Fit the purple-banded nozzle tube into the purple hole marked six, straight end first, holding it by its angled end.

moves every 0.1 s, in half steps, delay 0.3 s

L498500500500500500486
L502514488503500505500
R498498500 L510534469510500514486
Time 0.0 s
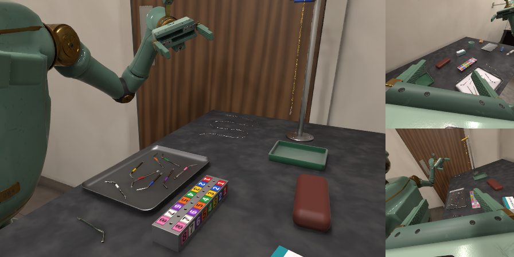C520 R462503304531516594593517466110e402551268 L502507431541525413412535468110e440550502

L513554453517500523500
L512566445523500525487
L508574443527498526500
L503576446529496526486e539438509
L499574451531494524500e547446498
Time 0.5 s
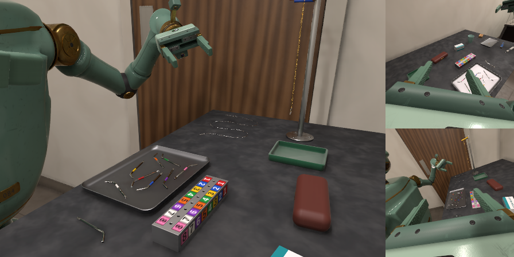C520 R462503304531517594593517466110e402551268 L505516424537538415408527471070e443546503

L496570457531492521486e553462483
L493566461532490519500
L491562460532488517486
L487554460532486515500
L486546458532484515486
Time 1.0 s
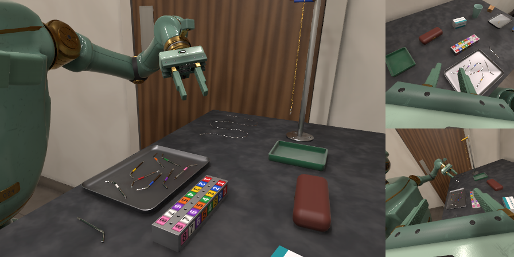C520 R462503304531517594593517466110e402551268 L506536410529567432405513472041e454532504

L482536453532486515500
L479530449532488515500
L475524448534490515500
L475522448534492517500
L474520452534494519500e551458410
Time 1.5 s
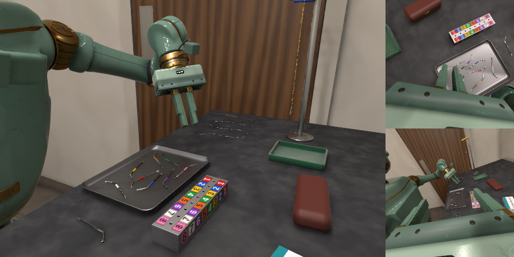C520 R462503304531517594593517466110e402551268 L502549398525587458407508463013e472533487

L474522458534494519500e542446417
L477522464532494519500e531452422
L478522471532496519500e523464422
L479522475531494521500e517466424
L481522477531492521500e510472427
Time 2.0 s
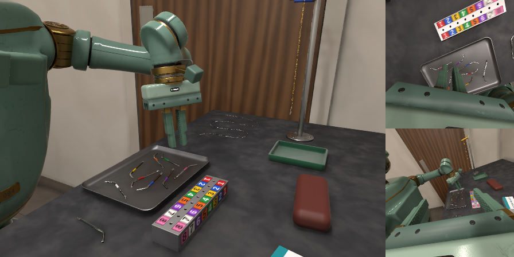C520 R462503304531517594593517466110e402551268 L495557384509599492409505459013e489521458

L481522479530492518500
L482524481530492518500
L486520484526492516500
L489514488519492511500
L495506495511494506500
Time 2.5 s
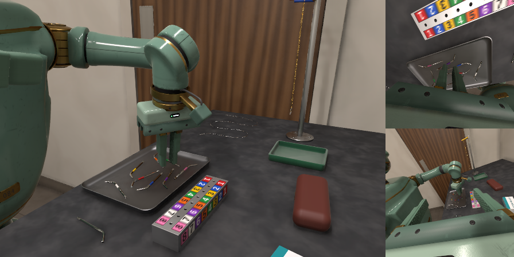C520 R461503304531517594593517466110e402551268 L491563378491598518411501454013e491515442

hold
hold
L498502500
L500514502
L499526504
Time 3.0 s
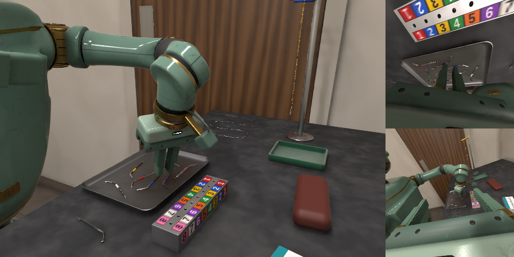C520 R462503304531516594593517466110e402551268 L489565376483594530414500449013e491514431

L499528506498500502500
L499524504
L500520502
L498516500
L498510500
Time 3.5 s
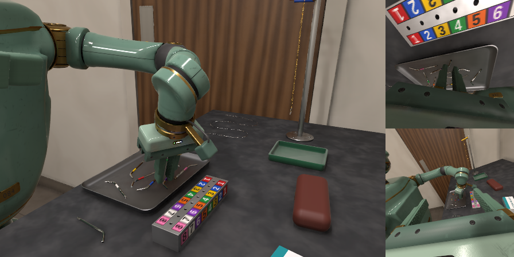C520 R462503304531516594593517466110e402551268 L489571376482594529414499449013e491518433

L500504500
L500504500
hold
hold
L500504500500502500487
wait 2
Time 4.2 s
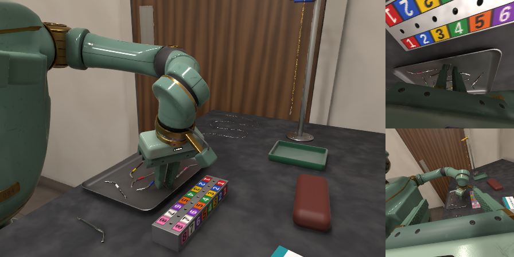C520 R461503304531516594593517466110e402551268 L489573376482594529414499449013e490519432

hold
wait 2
L500492502
L500480500498500500500
L505466491487500504500
L509460481477500509500
